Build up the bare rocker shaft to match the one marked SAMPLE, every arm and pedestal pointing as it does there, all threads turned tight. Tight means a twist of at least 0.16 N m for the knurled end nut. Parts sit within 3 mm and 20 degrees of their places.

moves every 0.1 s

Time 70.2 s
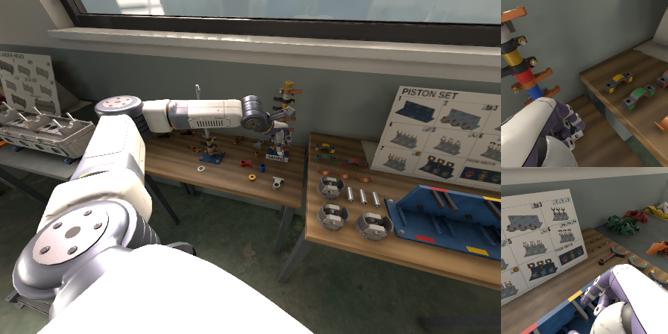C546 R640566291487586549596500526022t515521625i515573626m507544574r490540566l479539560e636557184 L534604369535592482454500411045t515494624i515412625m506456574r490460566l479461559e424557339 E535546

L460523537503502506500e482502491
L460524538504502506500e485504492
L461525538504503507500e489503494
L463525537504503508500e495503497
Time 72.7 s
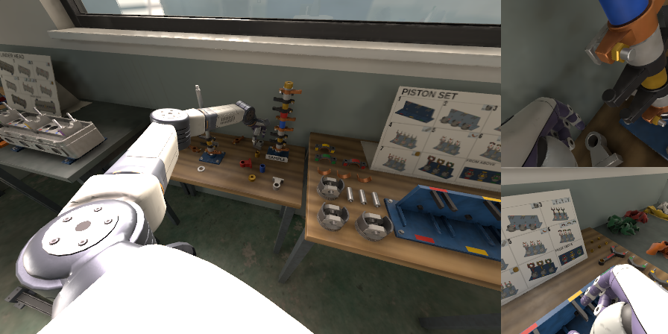C546 R640566291487586548596500526022t515521625i515573626m507544574r490540566l479539560e636557184 L514634425500600500443500418045t515494624i515412625m506456574r490460566l479461559e448567345 E535546

hold
L501507502
L503514503
L504518503
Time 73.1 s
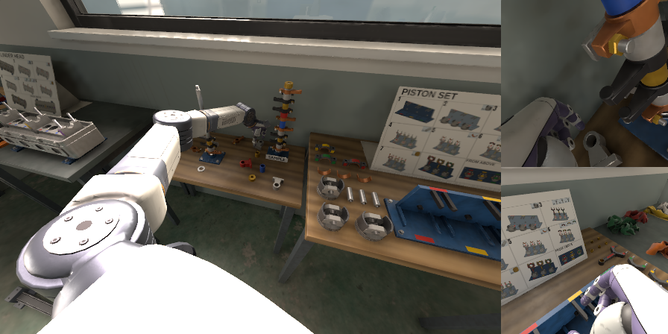C546 R640566291487586549596500526022t515521625i515573626m507544574r490540566l479539560e636557184 L514637426500600499443500418045t515494624i515412625m506456574r490460566l479461559e450569345 E535546

L502517502501500500500t500493500i500506500e508506500
L500511501
L500505500t500494500i500506500
Lt500496500i500505500
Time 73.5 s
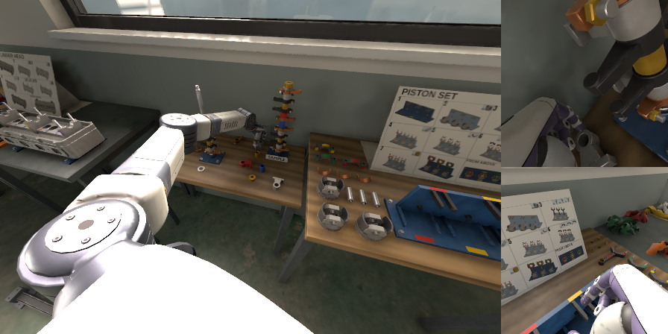C546 R640566291487586548596500526022t515521625i515573626m507544574r490540566l479539560e636557184 L515642426500600500443500418036t515488624i515418625m506456574r490460566l479461559e452571345 E535546

Lt500497500i500505500
Lt500499500i500503500
Lt501491499i501510499m500500498r500499498l500500499
Lt502484498i502516498m500500497r500500497l500500497
Lt501482497i502518497m500500497r500500497l501500497
Lt501480497i502520497m500500497r500500497
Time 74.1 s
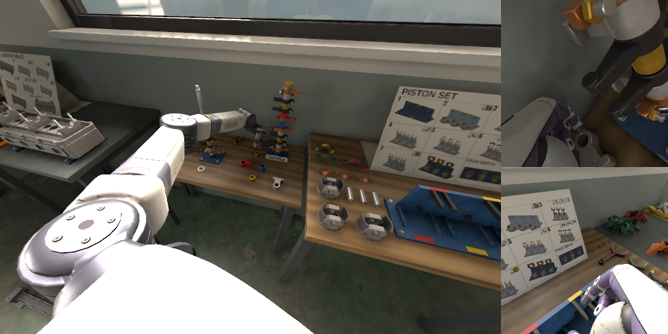C546 R640566291487586548596500526022t515521625i515573626m507544574r490540566l479539560e636557184 L515642426500600500443500418032t515486624i515421625m506456572r490460563l479461557e452571345 E535546

L500499500m500500497r500500497l501499498
L500492500m500500497r500500497l500500498
L498484499500499500500m500500497r500500497l500500498
L492479492500495500500m500500497r500499497l500500498
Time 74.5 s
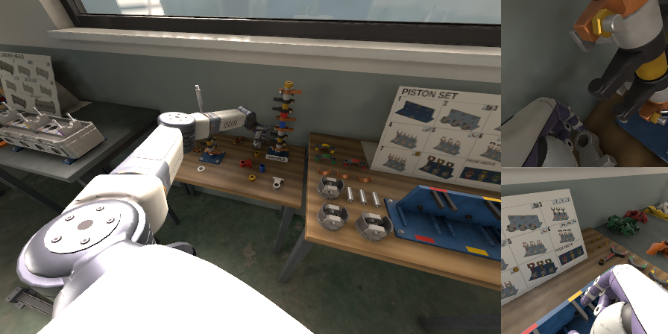C546 R640567290487587548596500526022t515521625i515573626m507544574r490540566l479539560e636557184 L514639426500600500443500418032t515486624i515421625m506456568r490460560l479460554e450569345 E535546

L485478484500491500500
L476477476500486500500m500500497r500499498l500499498
L470476469499483500500
L465475464499479499500e452481486
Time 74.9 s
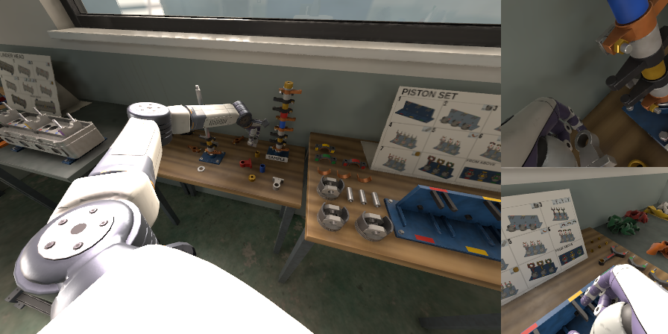C546 R640566290487586549596500526022t515521625i515573626m507544574r490540566l479539560e636557184 L505630417500600500459500409032t515486624i515421625m506456564r490459557l478459552e434561342 E535546

L462474460499476500500m500499499r500499499l500499499e454482483
R500500499 L460474458499474500500
L459475456499473500500
L459478456499472500500r499499499
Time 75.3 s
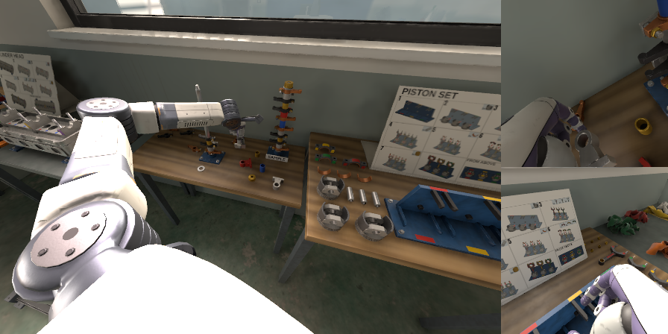C546 R640566290487586549596500526022t515521625i515573626m507544574r490540566l479539560e636557184 L489619400501600501494501400033t515486624i515421625m506455563r490458557l478458551e415555334 E535546

L460481456499472501500
L461485456499471501500
L464490457499470501500
L468498462498471501500
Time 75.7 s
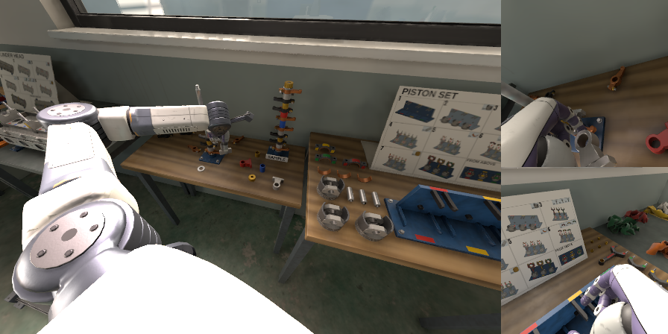C546 R640566290487586549596500526022t515521625i515573626m507544574r490540566l479539560e636557184 L473612381501600502535501406033t515486624i515421625m506455563r489457556l478458551e404555326 E535546

L471506467498471501500
L477518476498473501500
L483529486499476501500e506502506
L490540497499479501500e514504512
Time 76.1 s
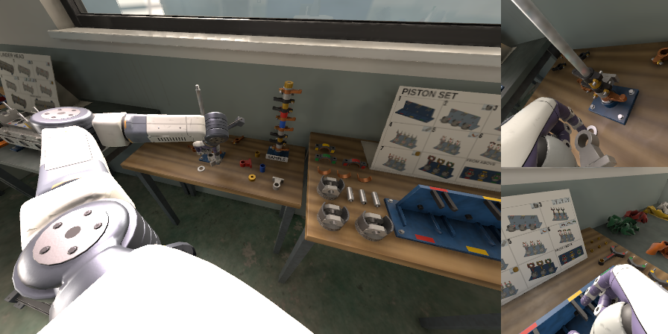C546 R640566290487586549596500526022t515521625i515573626m507544574r490540566l479539560e636557184 L463619371501600501568500427033t515486624i515421625m506455563r489457556l478458551e403556325 E535546

L496545505499482500500
L500542509499487500500
L501533509499492500500
L501517506500496500500
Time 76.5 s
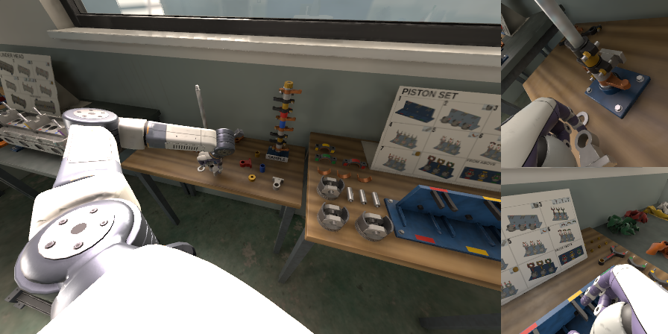C546 R640566290487587548596500526022t515521625i515573626m507544574r490540566l479539560e636557184 L462636374500600500581500442033t515486624i515421625m506455563r489457556l478458551e410560330 E535546

L501505502
hold
hold
L499504499
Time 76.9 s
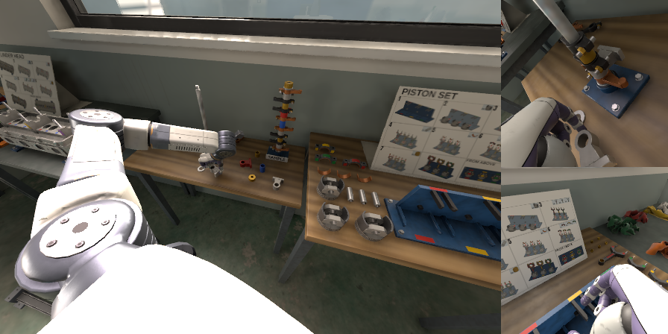C546 R640566290487586549596500526022t515521625i515573626m507544574r490540566l479539560e636557184 L462637374500600500582500443033t515486624i515421625m506455563r489457556l478458551e411560331 E535546

L499508499
L499510499
L500510499500501500500t501485498i501515498
L500508500t500495500i500505500
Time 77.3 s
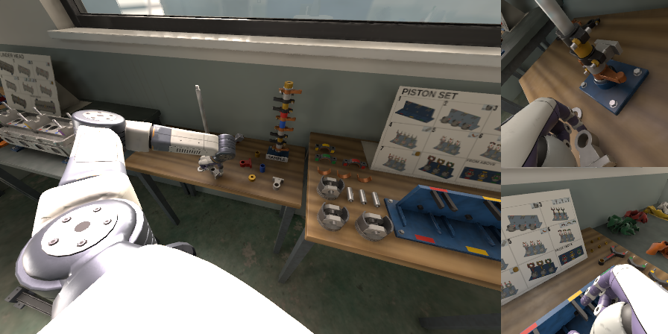C546 R640566290487586548596500526022t515521625i515573626m507544574r490540566l479539560e636557184 L462641374500600500582500442033t515486624i515421625m506455563r489457556l478458551e411561331 E535546

L500504500t500501500i500499500
L500501500t500503500i500497500
Lt500505500i500495500
Lt500507500i500492500m500501505r500500503l501502502
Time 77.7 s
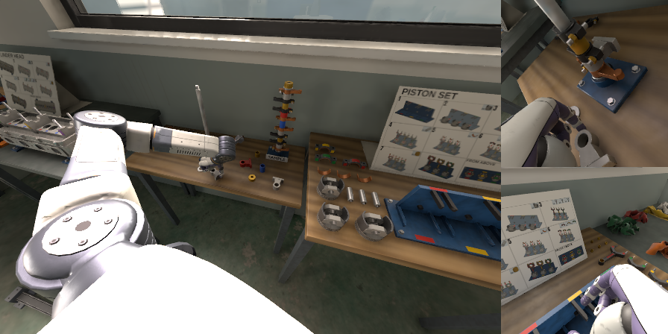C546 R640566290487586549596500526022t515521625i515573626m507544574r490540566l479539560e636557184 L462642374500600500581500442038t515490624i515418626m506455563r489457556l478458551e411562331 E535546

Lt500505500i500495500m500502507r500501504l500501503
Lt500502500m500501507r500502507l501502506
Lm500500506r500501504l500500504
Lr500499503l500500502
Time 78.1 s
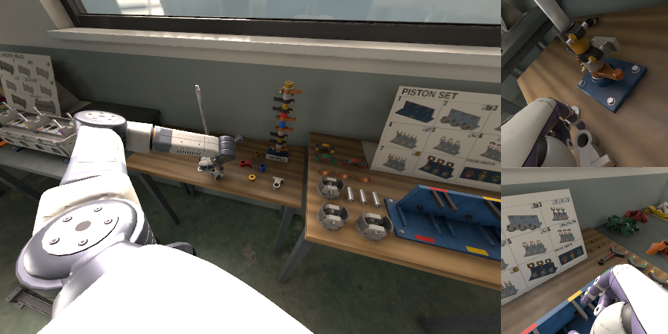C546 R640566290487586548596500526022t515521625i515573626m507544574r490540566l479539560e636557184 L462642374500600500581500442044t515494624i515413626m506457572r490459562l478460557e411562331 E535546

Lr500500502l500500502
L500499500
L500491501m500500501r500500502
L499481502500502500500r500500502l501500501
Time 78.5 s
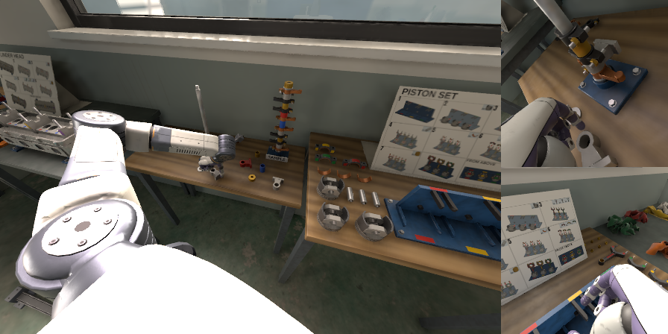C546 R640566290487586548596500526022t515521625i515573626m507544574r490540566l479539560e636557184 L462640374500600500581500442044t515494624i515413626m506457574r490459565l478460559e411561331 E535546

L493471505502509498500
L486466507504517496500t500494500i500505500r500501501
L483465508506523495500t500488500i500511500
L485468506506525494500t500489500i500511500
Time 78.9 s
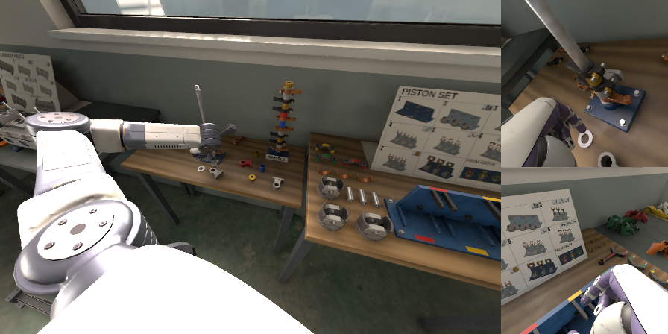C546 R640566290487586549596500526022t515521625i515573626m507544574r490540566l479539560e636557184 L457626377507600506564500423032t515486624i515421626m506457574r490460566l479460559e399557322 E535546

L489473505505527492500t500498500i500503500r500500499
L492480503504527492500t501492499i501508499m500500498r500500498l500500499
L494484501504527491500t500498500i500502500m500499500r501500500l500500501e473498459
L496488499503527491500t500499500i500503500r500500501e478500464
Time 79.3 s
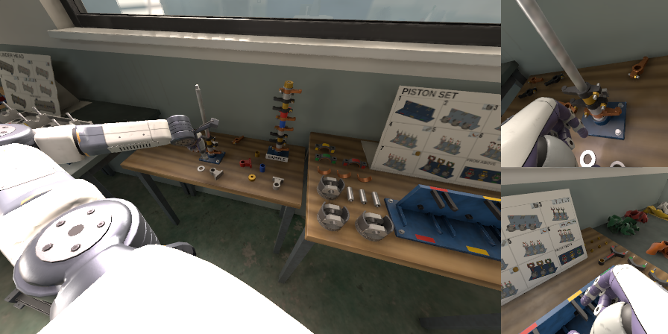C546 R640566290487586549596500526022t515521625i515573626m507544574r490540566l479539560e636557184 L454617378520598506529500404024t515480624i515426625m506456574r490460566l479461559e386554305 E535546

L498492498502526491500t500501500i500498500m500500501r500500501e484500470
L499497498501525491500i500499500e488498477
L500502499500524491500
L501506499499524491500
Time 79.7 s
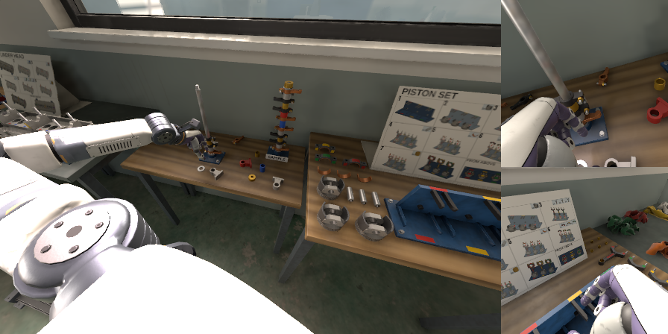C546 R640566290487586549596500526022t515521625i515573626m507544574r490540566l479539560e636557184 L455616377532595497493499400025t515481624i515425625m506456574r490460566l479460560e381554295 E535546

L502510499499522491500
L503513499499521492500
L504517499498520493500
L505519499498519494500
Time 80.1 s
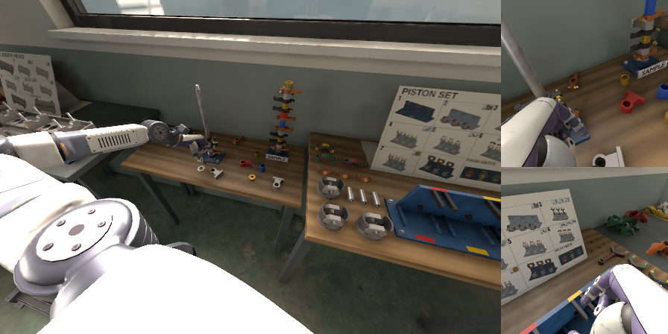C546 R640566290487586549596500526022t515521625i515573626m507544574r490540566l479539560e636557184 L456622376540590484464499407025t515481624i515425625m506456574r490460566l479460560e382554297 E535546

L506522499498518494500
L506523498498516495500
L505524498498513496500
L504522499499510497500
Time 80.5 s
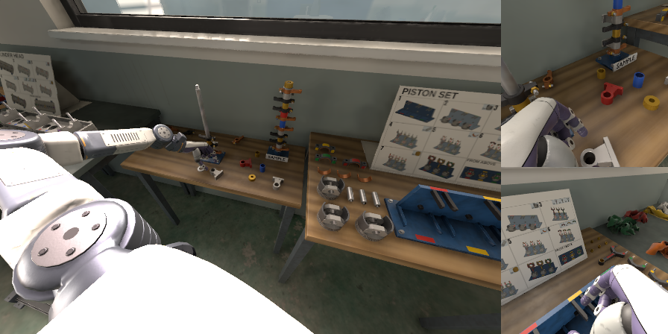C546 R640566290487587548596500526022t515521625i515573626m507544574r490540566l479539560e636557184 L458632375541587473445500416025t515481624i515425625m506456574r490460566l479460560e386556304 E535546

L502514500
hold
L499501499
hold
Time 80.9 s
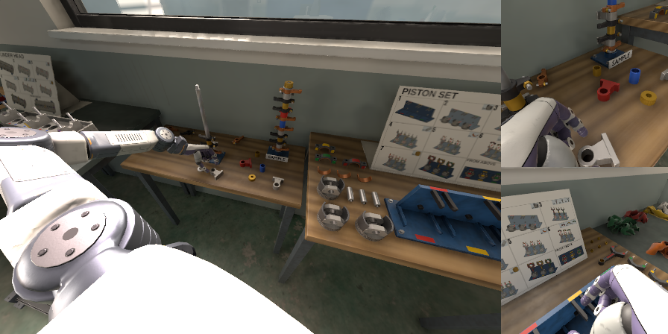C546 R640566290487586549596500526022t515521625i515573626m507544574r490540566l479539560e636557184 L459634375541587472443500418025t515481624i515425625m506456574r490460566l479460560e387557307 E535546

hold
L501507502500501500500
L502514503
L502518502
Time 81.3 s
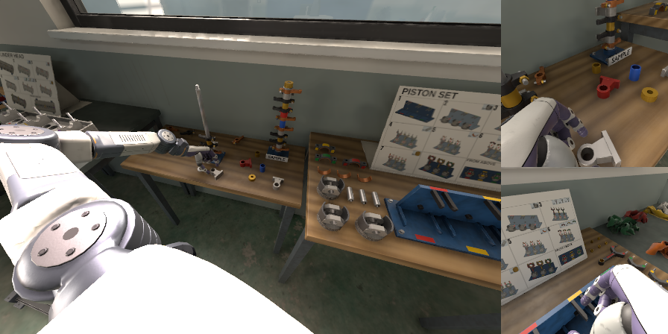C546 R640566290487586548596500526022t515521625i515573626m507544574r490540566l479539560e636557184 L459638376541587471442500418025t515481624i515425625m506456574r490460566l479460560e388557309 E535546

L500517501t500496500i500505500
L500511500
L500506500t500496500i500505500
Lt500497500i500505500
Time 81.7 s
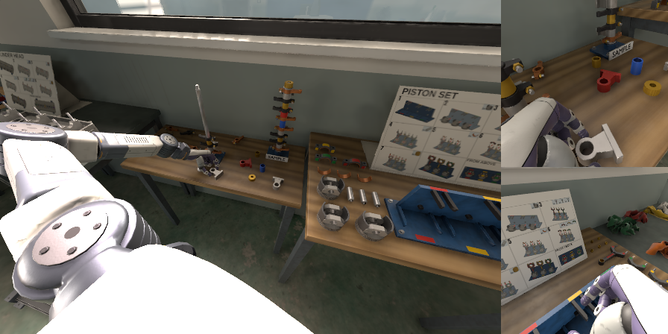C546 R640566290487586548596500526022t515521625i515573626m507544574r490540566l479539560e636557184 L459642376541587471442500418018t515477624i516430626m506457574r490460566l479460560e390557311 E535546

Lt500497500i500505500
Lt500497500i500505500
Lt500497500i500506500
Li500505499
Lt501487497i502514496m500500498r500500498l500500498
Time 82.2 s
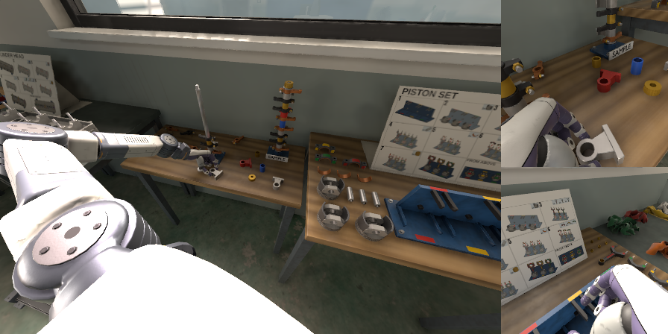C546 R640566290487586548596500526022t515521625i515573626m507544574r490540566l479539560e636557184 L459642376541587471442500418015t515475624i515434626m506457574r490460566l479460560e390557311 E535546

Lt502476493i504523491m500500497r500500497
L500499500t502473491i504525490m500500497r500500497l501500497
L500491500t502472490i503526489m500500497r500500497
L499482501500499500500m500500497r500500497l501499498
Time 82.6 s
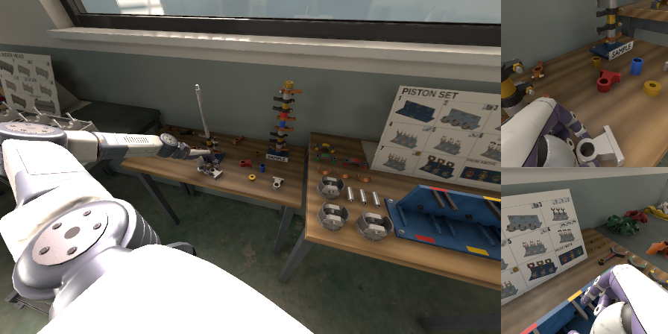C546 R640566290487587548596500526022t515521625i515573626m507544574r490540566l479539560e636557184 L459641376541587471442500418012t514473624i516436625m506456571r490460563l479460557e390557311 E535546

L495473503500495500500t504473491m500500497r500500497l501500498
L491468504499490500500m500500497r500500497l500500498
L488460506499484500500
L485455508500480500500m500500497r500499497l500500498e485498470
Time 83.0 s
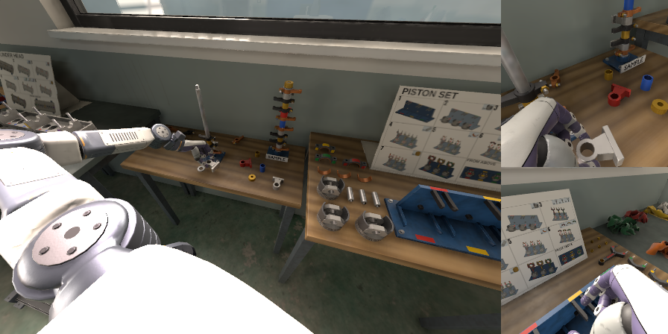C546 R640566290487586549596500526022t515521625i515573626m507544574r490540566l479539560e636557184 L456628377544587477454499411012t515474624i515436625m506456567r490460559l479460554e385556302 E535546

R500500500 L483449510500478500500
L482444510500476499500m500500497l500499498
L482442509500475500500
L484440508500475500500m500499498r500499499l500499499
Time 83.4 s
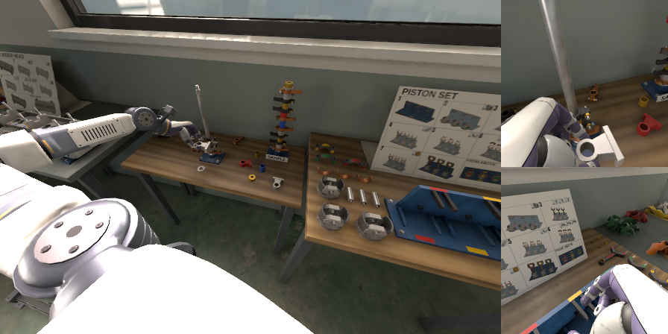C546 R640566290487586549596500526022t515521625i515573626m507544574r490540566l479539560e636557184 L449605382549587493486500401012t515474624i515436625m506456564r490459557l478459552e379553291 E535546

L487440506500477500500
L488438504500478500500e498498493
L492439500499481500500r499499499l500499499e500502500
L496439497499484499500e502503506
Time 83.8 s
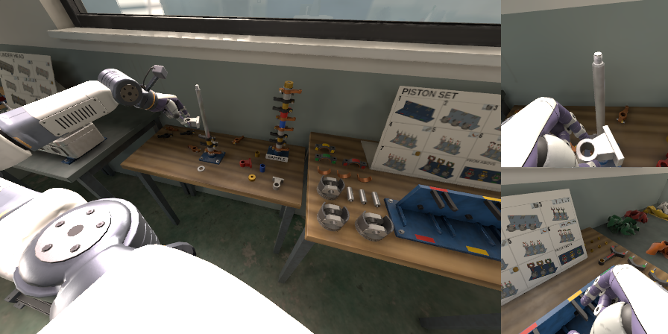C546 R640566290487586548596500526022t515521625i515573626m507544574r490540566l479539560e636557184 L444579384549587509517500402013t515474624i515436625m506455562r490458556l478458551e378552287 E535546

L502439494500486499500
L506443494500487500500
L509453499499483500500
L511467506499479500500
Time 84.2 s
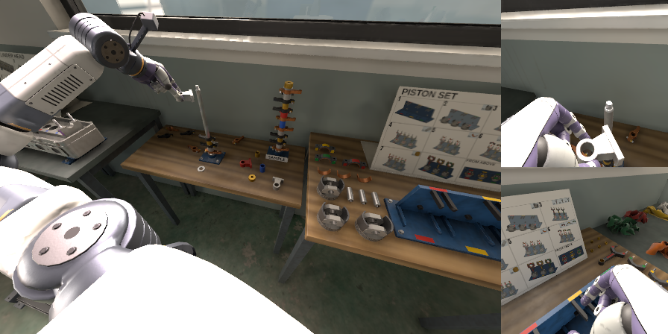C546 R640566290487586549596500526022t515521625i515573626m507544574r490540566l479539560e636557184 L445556383546586520539501408013t515474624i515436625m506455562r490458556l478458551e381551295 E535546

L512479513499477500500
L512487516499476500500
L512493518499476500500
L512497518499476500500
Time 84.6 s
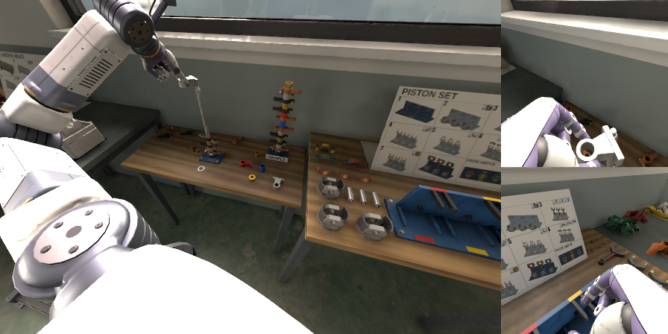C546 R640566290487587548596500526022t515521625i515573626m507544574r490540566l479539560e636557184 L448549389537586534568500427013t515474624i515436625m506455562r490458556l478458551e391551312 E535546

L511501519499477500500
L511503519500477501500
L509505517500481501500
L508505515499484501500e524498520
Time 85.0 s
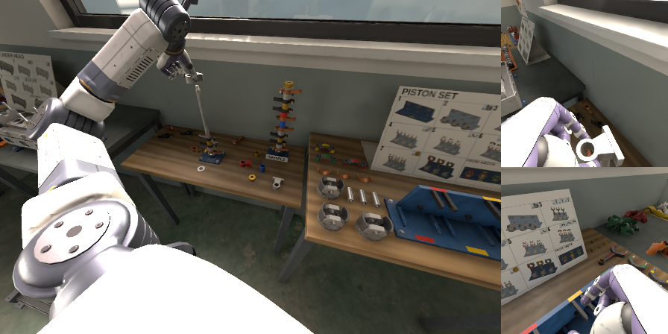C546 R640566290487587548596500526022t515521625i515573626m507544574r490540566l479539560e635557184 L451549397524586544588500452013t515474624i515436625m506455562r490458556l478458551e403553326 E535546

Re501498499 L507504513499486500500e518488514
L507503513500486500500e514479509
L505502511500487500500e513477507
L503501508500491501500e507483503
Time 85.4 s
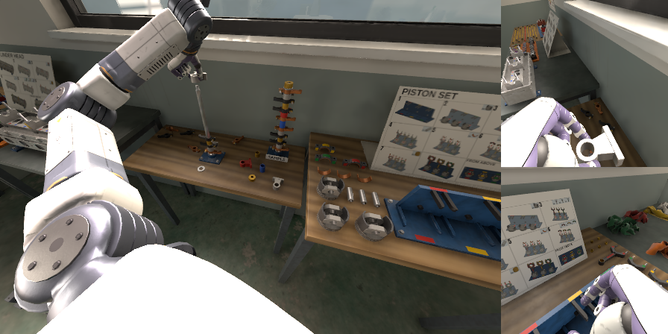C546 R640566290487587548596500526022t515521625i515573626m507544574r490540566l479539560e636557184 L454551403515587548596499471013t515474624i515436625m506455562r490458556l478458551e410546330 E535546

hold
hold
hold
L500506499
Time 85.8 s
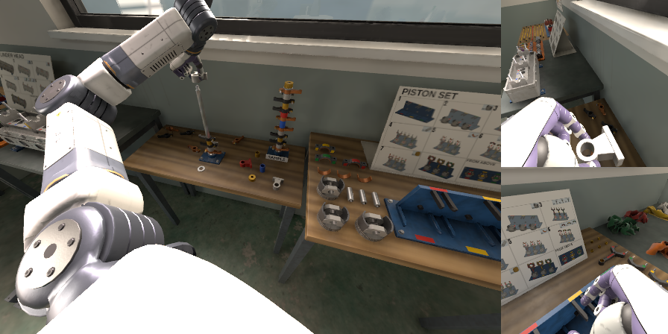C546 R640566290487586549596500526022t515521625i515573626m507544574r490540566l479539560e636557184 L454551403513587548597500474013t515474624i515436625m506455562r490458556l478458551e411544331 E535546

L500512499500501500500
L499517499
L499520499
L500523499
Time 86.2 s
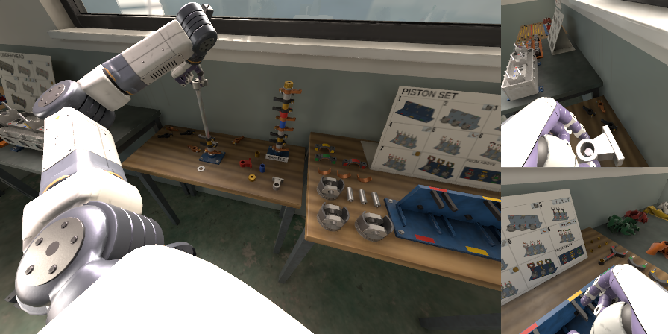C546 R640566290487586548596500526022t515521625i515573626m507544574r490540566l479539560e636557184 L454557403513587548596500473013t515474624i515436625m506455562r490458556l478458551e409546329 E535546

L500525500
L501536500
L501543499
L501551499
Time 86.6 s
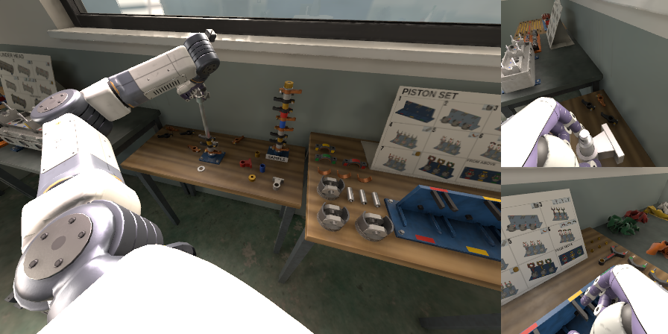C546 R640566290487587548596500526022t515521625i515573626m507544574r490540566l479539560e636557184 L453571403513587548596500473012t516473624i516436625m506455562r490458556l478458551e406550328 E535546

L501556499
L501558499
L501557498e497508499
L501552498e499506500
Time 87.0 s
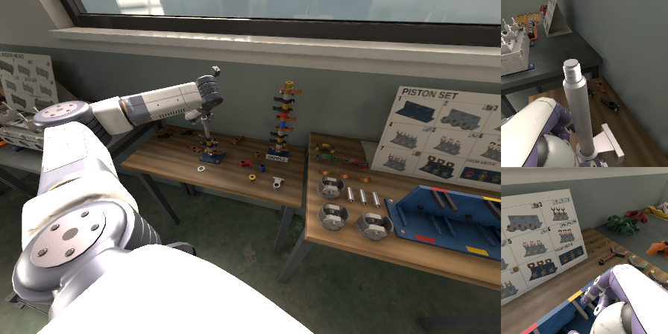C546 R640566290487587548596500526022t515521625i515573626m507544574r490540566l479539560e636557184 L453595403513587548596500474012t516473624i516435625m506455562r490458556l478458551e404555326 E535546

L501543499e501505501
L501531499
L501521499t501480493i503520493
L501512498t500493498i501507498
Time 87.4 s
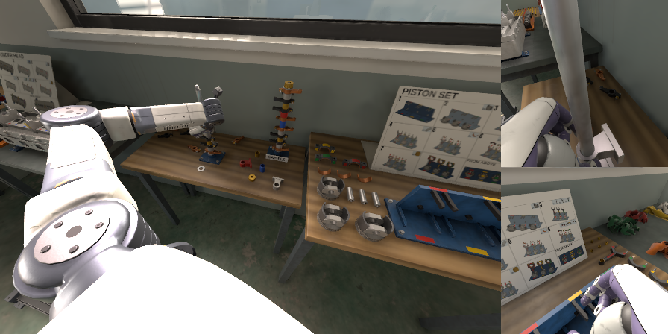C546 R640566290487587548596500526022t515521625i515573626m507544574r490540566l479539560e636557184 L453609403513587548596500473013t516473624i515435625m506455562r490458556l478458551e405556327 E535546

L501505499t500501500i500499500
L501501499t500503500i500497500
Lt500505500i500496500
Lt499508500i500492500m500501505r500500503l501502502
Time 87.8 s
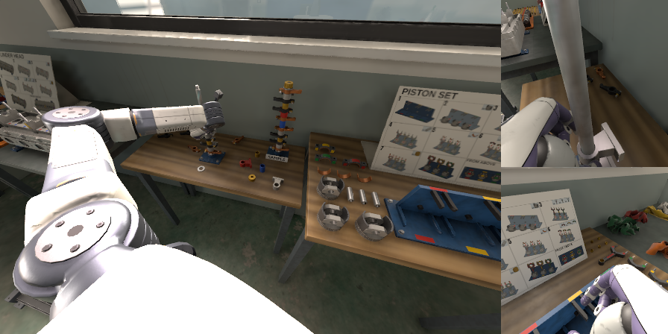C546 R640566290487586549596500526022t515521625i515573626m507544574r490540566l479539560e636557184 L454610403513587548596500473018t517476624i515431626m506455562r490458556l478458551e405557327 E535546

Lt499505500m500501506r500501503l500501503
Li500497500m500499507r500502507l500501504
Lt499500500m500500506r500500504l500501503
Lm500500505r500500503l501502504
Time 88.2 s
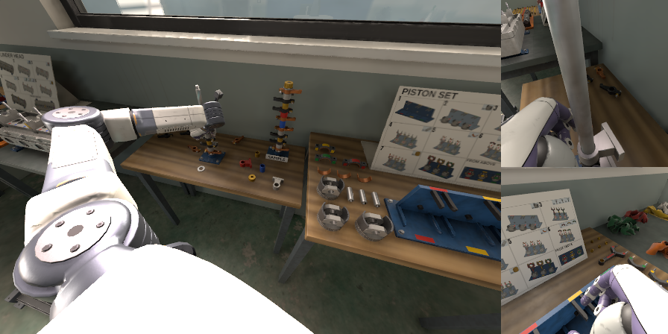C546 R640566290487586548596500526022t515521625i515573626m507544574r490540566l479539560e636557184 L454610403513587548596500473025t516481624i515425626m506456571r490459562l478460555e405557327 E535546

Lr500500502l501501504
L500499500m500500502r500500502l501501503
L499492497r500500502
L498484493r500500502l500500501
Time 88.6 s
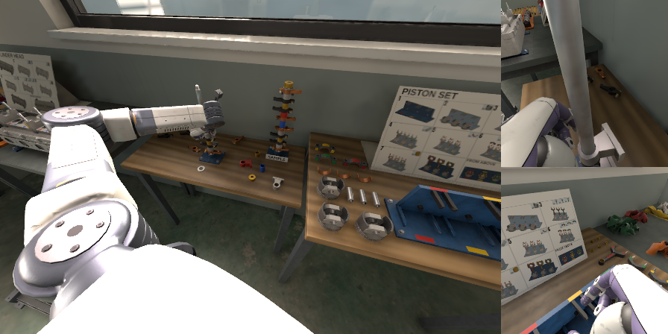C546 R640566290487587548596500526022t515521625i515573626m507544574r490540566l479539560e636557184 L454609403513587548596500473025t515481624i515425626m506456574r490459564l479461559e405557327 E535546

L495481484
L494482476r500501501
L501484477500501500500
L513483484499503500500
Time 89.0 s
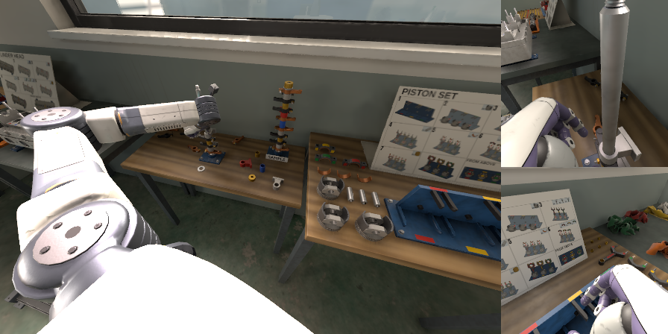C546 R640566290487586549596500526022t515521625i515573626m507544574r490540566l479539560e636557184 L452602395514587548596500473025t515481624i515425626m506456574r490460566l478461560e400555323 E535546

L529479493497505501500
L541477500496507501500
L546481513496509501500e532493525
Re500502501 L544488526495511502500e536491525
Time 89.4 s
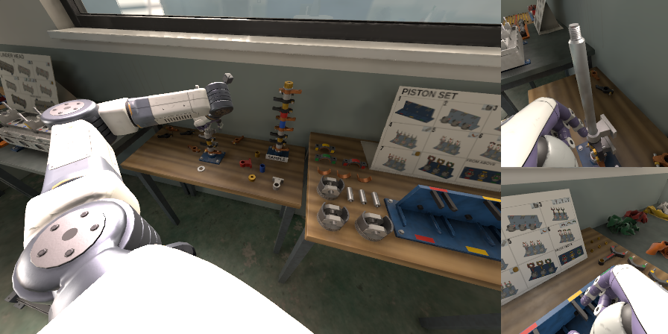C546 R640567290487587548596500526022t515521625i515573626m507544574r490540566l479539560e635557184 L467593394517589543593500464025t515481624i515425626m506456574r490460566l478461560e408554330 E535546

L540496539495512503500
L536502549495513503500
L531511553495513503500
L524518552495513503500
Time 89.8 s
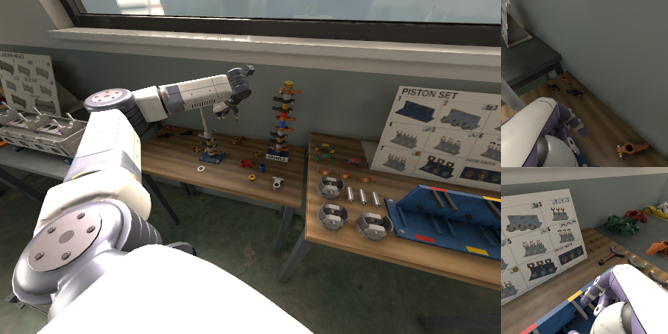C546 R640566290487587548596500526022t515521625i515573626m507544574r490540566l479539560e635557184 L483594413519593532585500448025t515481624i515425626m506456574r490460566l478461560e425552339 E535546

L518526547496512503500
L511533539497510502500e527507509
L504540530498509502500
L499542522498508502500
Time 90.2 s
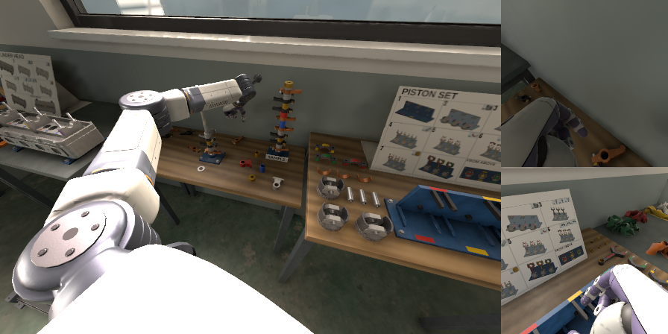C546 R640566290487587548596500526022t515521625i515573626m507544574r490540566l479539560e635557184 L488607429520595523576499435025t515481624i515425626m506456574r490460566l478461560e438556344 E535546

L495543514499506502500
L493541510499505502500
L491539507499504501500
L492536504500503501500
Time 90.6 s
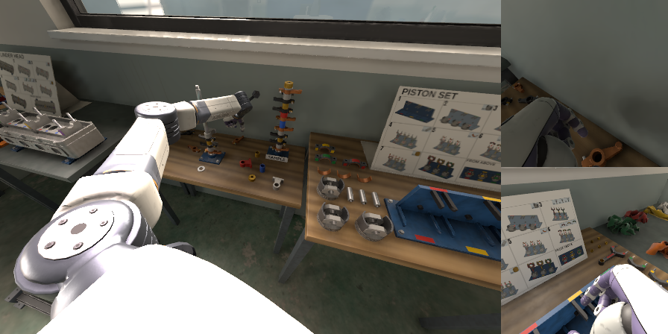C546 R640566290487587548596500526022t515521625i515573626m507544574r490540566l479539560e636557184 L486624434519596518570499429025t515481624i515425626m506456574r490460566l478461560e441563344 E535546

L494532502500502501500
L496526502
L497515501500501500500
Le499500500
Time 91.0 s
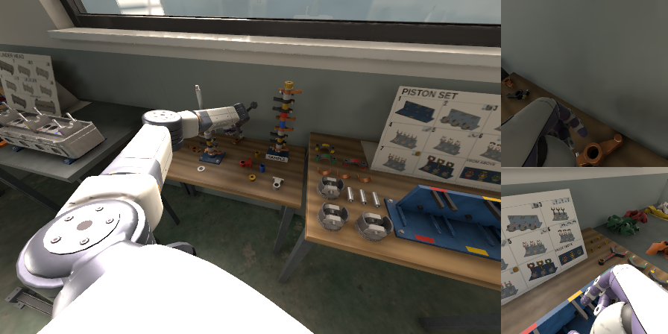C546 R640566290487587548596500526022t515521625i515573626m507544574r490540566l479539560e636557184 L484635435519597518569500427025t515481624i515425626m506456574r490460566l478461560e442568344 E535546

hold
hold
L498508502500499500500
L497515505
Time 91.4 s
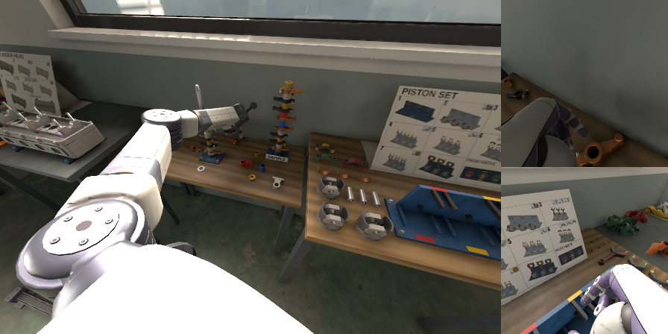C546 R640566290487586549596500526022t515521625i515573626m507544574r490540566l479539560e636557184 L484635435519597518569500428025t515481624i515425626m506456574r490460566l478461560e443567344 E535546

L497519504
L499517502t500495500i500506500
L499511500
L500505500t500496500i500506500
